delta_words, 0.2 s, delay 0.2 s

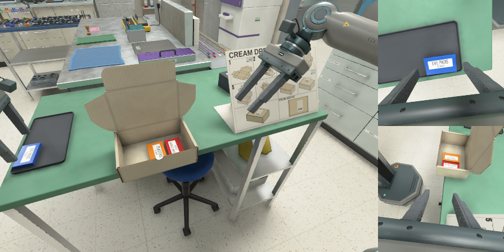R 172 307 465, -58 79 -20, -33 0 94, 59. L -535 419 402, 0 100 0, 31 0 -95, 113. Base. Camera 488, 0 65 76, 100 0 0

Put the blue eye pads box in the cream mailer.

R right 0 L left 1 down 43 tipaway 0 B500500500
